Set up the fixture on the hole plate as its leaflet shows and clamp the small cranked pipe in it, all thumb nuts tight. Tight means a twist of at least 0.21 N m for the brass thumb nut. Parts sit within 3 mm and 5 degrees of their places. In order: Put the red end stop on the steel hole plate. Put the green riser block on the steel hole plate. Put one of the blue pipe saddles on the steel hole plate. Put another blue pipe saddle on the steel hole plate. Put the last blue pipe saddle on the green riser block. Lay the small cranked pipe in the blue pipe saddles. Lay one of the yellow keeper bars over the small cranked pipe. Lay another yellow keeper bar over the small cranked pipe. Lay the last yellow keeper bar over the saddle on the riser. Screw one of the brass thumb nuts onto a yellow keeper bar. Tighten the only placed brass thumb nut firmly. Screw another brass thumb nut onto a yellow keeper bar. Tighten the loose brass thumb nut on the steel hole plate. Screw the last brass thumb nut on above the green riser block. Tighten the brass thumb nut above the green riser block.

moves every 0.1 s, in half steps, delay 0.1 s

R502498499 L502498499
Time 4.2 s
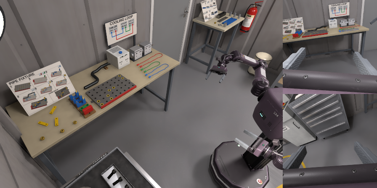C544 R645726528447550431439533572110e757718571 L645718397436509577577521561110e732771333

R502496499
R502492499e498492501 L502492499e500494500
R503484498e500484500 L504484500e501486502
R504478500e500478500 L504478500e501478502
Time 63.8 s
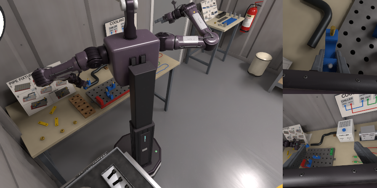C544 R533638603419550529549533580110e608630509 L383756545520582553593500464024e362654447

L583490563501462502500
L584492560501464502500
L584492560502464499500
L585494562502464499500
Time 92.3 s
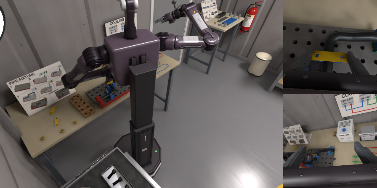C544 R533638603418550529549533580110e608630509 L430751554460582541572500569079e380689480

L501504497
L500508496
L498510497
L498514497
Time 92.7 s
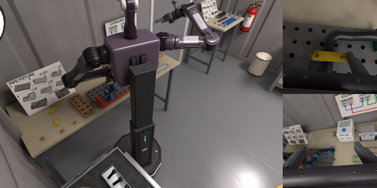C544 R533638603418550529549534580110e608630509 L430752554460582541572500570079e380688481

L501520497
L499522498
L499520498
L501518497
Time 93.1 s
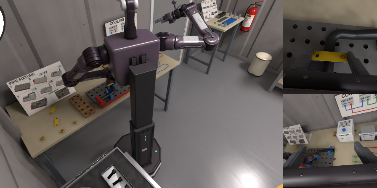C544 R533638603418550529549533580110e608630509 L430757554460582541572500570079e380688483

L500514496
L501510497
L499506498
hold
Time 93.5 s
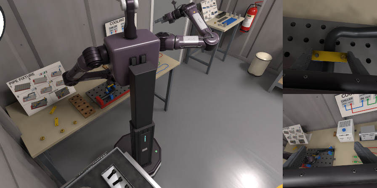C544 R533638603418550529549533580110e608630509 L430760554460582541572500570079e380687485

hold
L499500498500502500521
hold
hold
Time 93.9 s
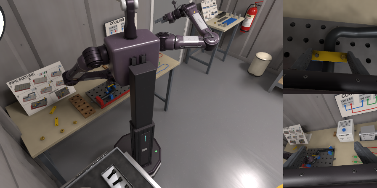C544 R533638603418550529549533580110e608630509 L430760554460582542572500569079e380687486

hold
L500500496
hold
L498486497500492500500
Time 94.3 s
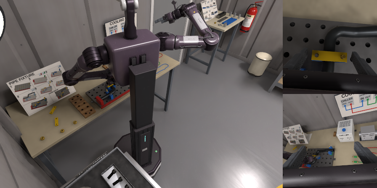C544 R533638603418550529549534580110e608630509 L430760554460582541572500569100e380687486

L497462495500476500500
L484446489500466500500
L460444483500464500500e510518460
L440452477500464500500
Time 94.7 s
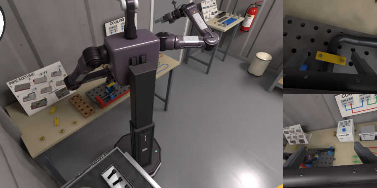C544 R533638603418550529549534580110e608630509 L426750552453582531555500583100e384692477

L427466471501464502500
L420480468501462502460
L419488466500462500460
L421494465500464500460
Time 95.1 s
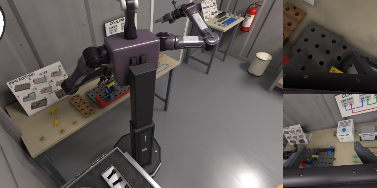C544 R533638603418550529549533580110e608630509 L411745547446582518532500595100e382692470

L422498464501464502500
L422500464501464502460
L421502462501464502468
L421506462500464500500
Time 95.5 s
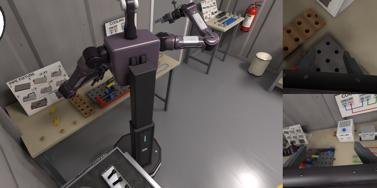C544 R533638603418550529549534580110e608630509 L392745538443582501501500600060e382691458

L423506461500464500500
L426508459500464500500
L428508458499466503500
L428510458499464503500
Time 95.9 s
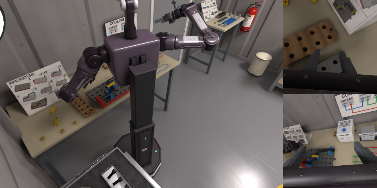C544 R533638603418550529549533580110e608630509 L375746530445582485474500597044e385692451

L428510458500464500500
L430512457500464500500
L430514454500464500500e510506496
L433514455500464500500
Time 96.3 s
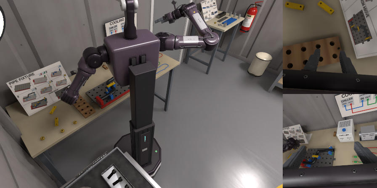C544 R533638603418550529549533580110e608630509 L359749521452582470448500585044e389694449

L431514456501464502500
L433514455501466502500
L434514452498466501500
L435516451498464501500
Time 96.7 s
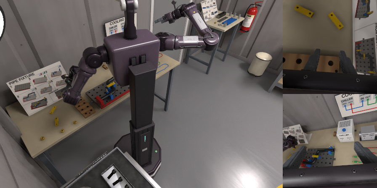C544 R533638603418550529549533580110e608630509 L344753511461582458426500568044e392696450

L437516453501464502500
L438516452501464502500
L440516451500464500500
L440518451500464500500
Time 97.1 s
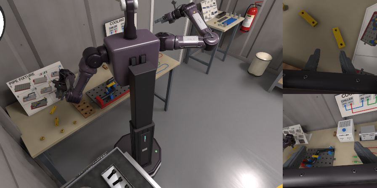C544 R533638603418550529549533580110e608630509 L330757501475582449410500544044e392698456

L442520450500466500500
L448518452500466500500
L458514460501464502500
L474508474501472502500
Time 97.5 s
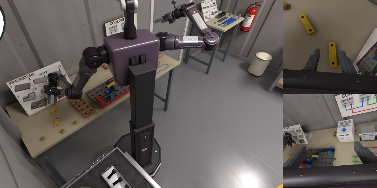C544 R533638603419550529549533580110e608630509 L318761491490582444402500517044e389697464

L491502489
hold
hold
L501498497
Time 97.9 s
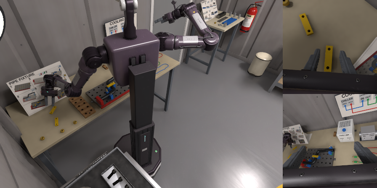C544 R533638602418550529549533580110e608630509 L317762490493582443401500512044e388696466

L501508497
L500526500
L501542502
L502550499
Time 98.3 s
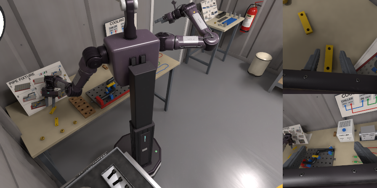C544 R533638602419550529549533580110e608630509 L317767490493582443401500512044e389697469

L502544499
L502530499
L502520499
L502518499
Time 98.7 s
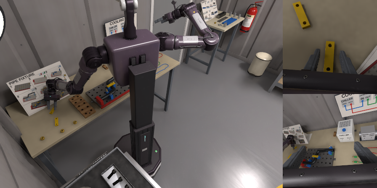C544 R533638603419550529549533580110e608630509 L317775490493582443401500512044e389697473

L500512500
hold
L501500497
L501498497500500500469
hold
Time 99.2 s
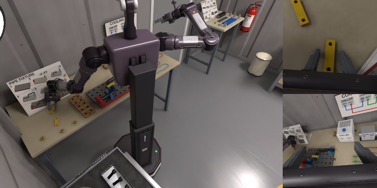C544 R533638603419550529549533580110e608630509 L317777490493582443401500512044e389697475

hold
hold
hold
hold
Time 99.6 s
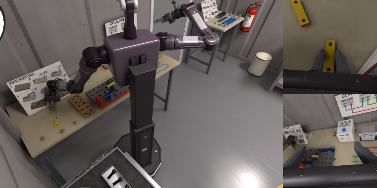C544 R533638603419550529549533580110e608630509 L317776490493582443401500512021e389697475

hold
hold
L509480492500516500490
L520460487500530500500
L534450490500536500500
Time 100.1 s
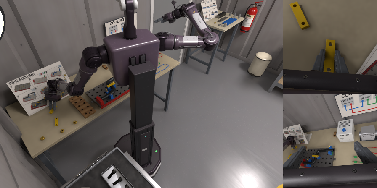C544 R532638603419550529549534580110e608630509 L319772489486582445403500524021e392699465

L546446501500536500500
L552450514500536500500
L554458525500536500500
L555464531497536499500
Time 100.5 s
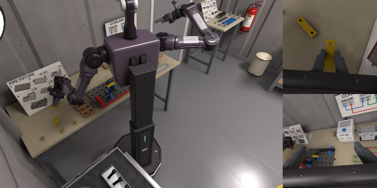C544 R533638602418550529549533580110e608630509 L330761492470582451414499550021e397698448

L557468533497536499500
L557472533500536500500e492480465
L559476533502534499500
L561478532500534500500
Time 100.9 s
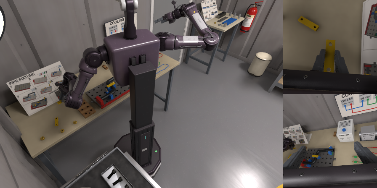C544 R533638603418550529549533580110e608630509 L343755500458582461431499572021e395694439

L564480533500536500500
L564484533499536498500
L564486533499536498500
L565486532502536499500
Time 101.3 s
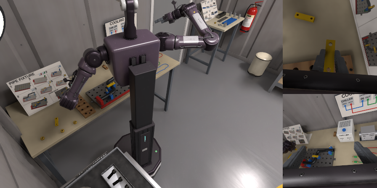C544 R533638603418550529549533580110e608630509 L357751507449582473454500589021e391688435

L566488529502536499500
L568490528500536500500
L569490527500536500500
L571492526502536499500
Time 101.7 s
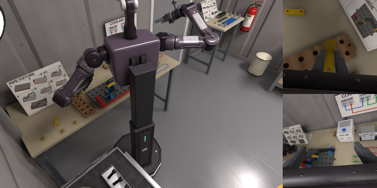C544 R533638603418550529549533580110e608630509 L373749514443581489480500598021e382682436

L571492526501536497500
L572494523499536498500
L573496522500536500500
L572496520502534499500
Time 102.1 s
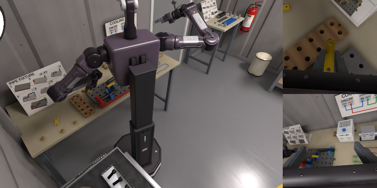C544 R533638603418550529549533580110e608630509 L389748519442582505509500600021e375677443

L574496519501534497500
L577498517499536498500
L576500515500536500500
L575500514500536500500
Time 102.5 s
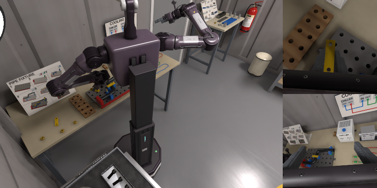C544 R533638603419550529549533580110e608630509 L406747523446582520535500594021e371677454

L577502513501536497500
L576506511501536497500e500512567
L575508509500536500500e505512571
L565512508500536500500
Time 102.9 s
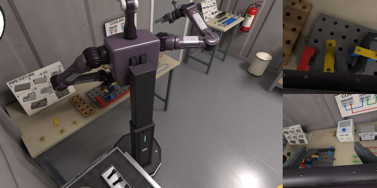C544 R533638603419550529549533580110e608630509 L423748526454582535560500580021e371680469

L549516506500534500500
L525512503500520500500
hold
L500500496499500498500
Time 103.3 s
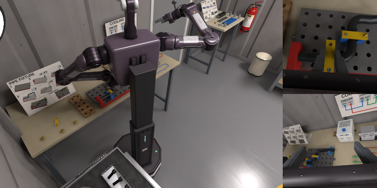C544 R533638603418550529549534580110e608630509 L430751528460582542572500569021e372680478

hold
hold
hold
hold
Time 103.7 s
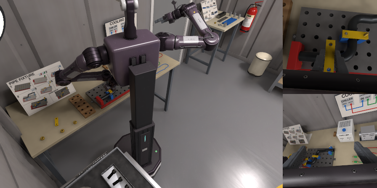C544 R533638602418550529549533580110e608630509 L430751528461582541572500569021e372680478

L498504497
L498510497
L498514497
L496514498
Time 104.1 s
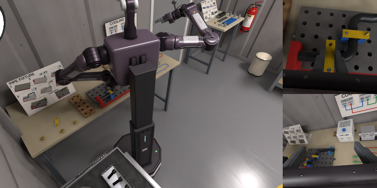C544 R533638603418550529549534580110e608630509 L430753528460582541572500569021e372679480

L498518497
L501522497
L501522497
L498520497
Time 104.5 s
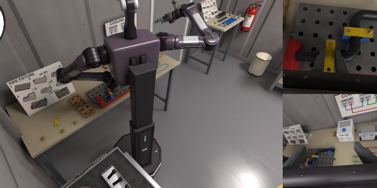C544 R533638603418550529549533580110e608630509 L430757527460582541572500569021e373679484

L499514498
L501510497
hold
L498502497
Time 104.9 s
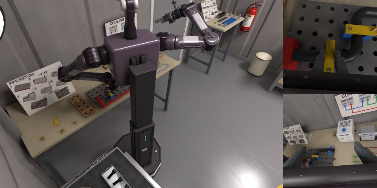C544 R533638603418550529549533580110e608630509 L430760528460582541572500569021e373679486

hold
hold
L498502497500500500523
hold
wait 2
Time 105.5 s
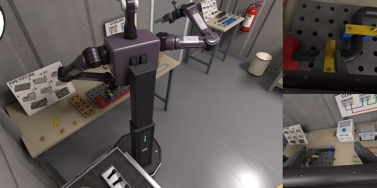C544 R533638603418550529549533580110e608630509 L430760528460582541572500569021e373679486

hold
hold
L501496497
L501476497
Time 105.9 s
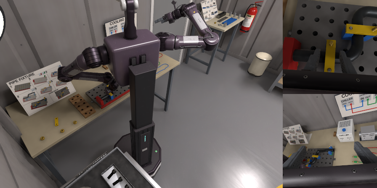C544 R533638603418550529549533580110e608630509 L429760527460582541572500569044e373679486

L493456497
L465454489
L433462484500498500500
L409480480500486500500
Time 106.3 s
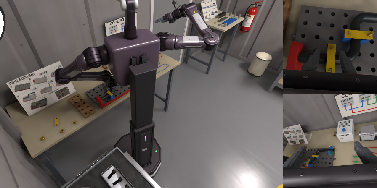C544 R533638603418550529549534580110e608630509 L424751526460582541572500570044e367673477

L396496474500474500540
L393504471500470500540
L396506467501470502540
L397506461501470502540
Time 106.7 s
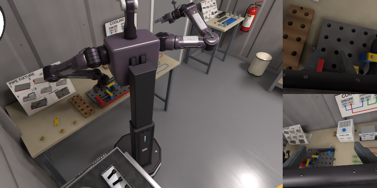C544 R533638603418550529549533580110e608630509 L402750521453582533558500582047e360660466

L398506459500470500540
L397508454500470500531
L399510450500470500500e496452450
L403512445500470500500e502464447
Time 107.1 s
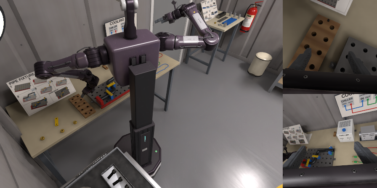C544 R533638603418550529549534580110e608630509 L382752514447582523540500592084e358650459

L407512441500470500500e508472445
L411512436500470500500e510476449
L415510433500472500500e514478455
L420512427500472500500
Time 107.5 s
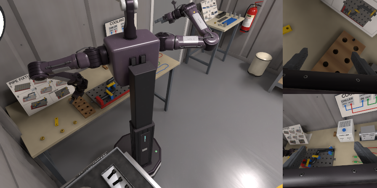C544 R533638602418550529549533580110e608630509 L358755500444582508514500599100e361641444

L425514420500470500500
L433514414500470500500
L440514410500470500500
L450514406501470502500
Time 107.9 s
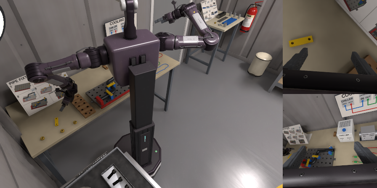C544 R533638602418550529549533580110e608630509 L342758482443582495491500600100e364638436

L458514405498470501500
L471512421498470501500
L485508443500472500500
L494504468500484500500
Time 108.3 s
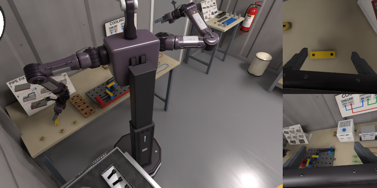C544 R533638602419550529549533580110e608630509 L333761463445582482468500595100e365637434

hold
hold
hold
L502516499
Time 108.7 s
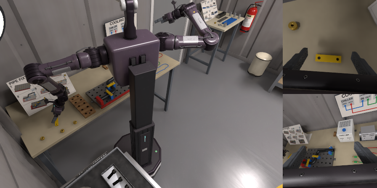C544 R533638603419550529549533580110e608630509 L333762461446582480464500593100e365637434

L504536500500498500500
L504546500
L503550501
L503538501
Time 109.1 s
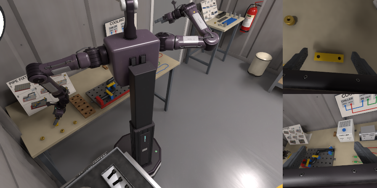C544 R533638603419550529549533580110e608630509 L333771461446582479464500593100e361643443

L503524498
L504516495
L503514498
L502508499
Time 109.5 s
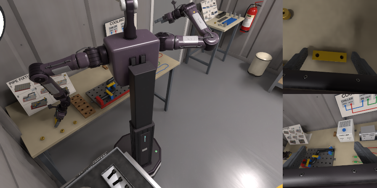C544 R533638602419550529549533580110e608630509 L334776461446582479463500593100e360646447

hold
hold
L500500500500500500470
hold
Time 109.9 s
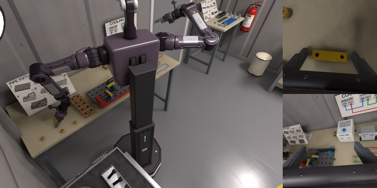C544 R533638603419550529549533580110e608630509 L333777461447582479463500593100e360646448

L501498497
hold
hold
hold
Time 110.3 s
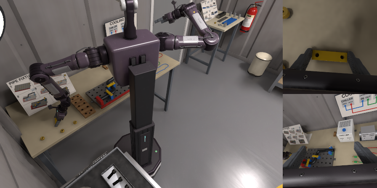C544 R533638602419550529549533580110e608630509 L333777461447582479463500593079e360646447

hold
hold
L505478511500516500490
L510456527500532500500
L519448545503538501500
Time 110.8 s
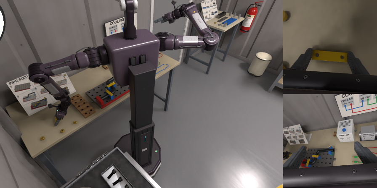C544 R532638603419550529549533580110e608630509 L334772464445582485475501597079e361642442

L530450562503538501500
L536456574500538500500
L537464581500536500500
L537470581501536502500
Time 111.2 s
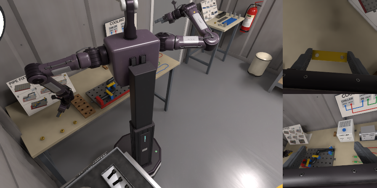C544 R533638602418550529549533580110e608630509 L342762480443582502504500600079e364638436

L539472580500538500500
L542476577500538500500
L545476578501536502500
L549478576500536500500
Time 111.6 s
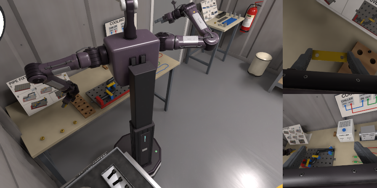C544 R533638602419550529549533580110e608630509 L351757498445582518532500595079e363639438

L548480579502538499500
L549482580502538499500
L551482576500536500500
L553482575500536500500
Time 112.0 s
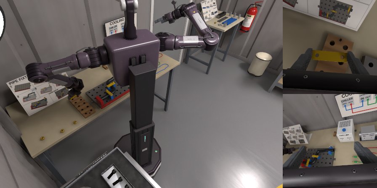C544 R533638603419550529549533580110e608630509 L362753516453582533558500582079e361641442

L553484575500538500500
L555484574502538499500
L558486572502538499500
L558486572500536500500
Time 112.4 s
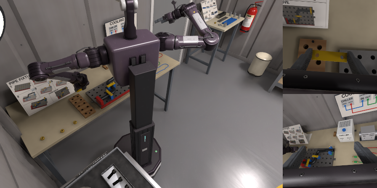C544 R533638603419550529549533580110e608630509 L375749533465582545579500561079e359645449

L560486571500536500500
L560488568500536500500
L562488567502538499500e494510554
L564488566502538499500
